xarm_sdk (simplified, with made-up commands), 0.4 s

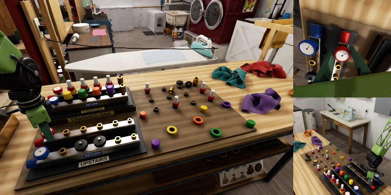R 591 157 935, -1 1 -100, 58 82 0, 47. Base. Camera 302 -268 1367, 79 17 -59, 21 -98 0
arm.set_servo_cartesian([590.5, 156.7, 934.5, -179.9, -0.8, 144.8])
arm.set_gripper_position(383)
base.move(0.0, 0.0, 0.0)

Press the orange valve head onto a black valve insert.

arm.set_servo_cartesian([609.5, 131.9, 962.0, -179.9, -0.8, 144.7])
arm.set_gripper_position(353)
base.move(0.0, -0.2, 0.0)
